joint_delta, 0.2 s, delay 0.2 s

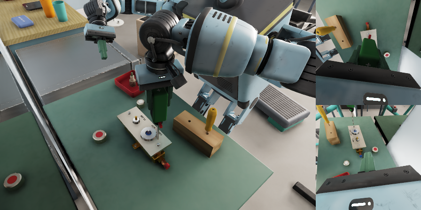R joints 99 72 -63 114 -61 53 -55, 493 -225 1099, 31 77 -55, 94 -15 31, 0. L joints 142 28 -101 91 115 -93 129, 502 131 1122, -1 0 -100, 93 -37 -1, 42. Torso joints 430. Base. Camera 767 456 1517, -45 -56 -69, -79 61 2

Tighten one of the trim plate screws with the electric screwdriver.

R500500500500500500499500 L490508496510490509501488 B500500500
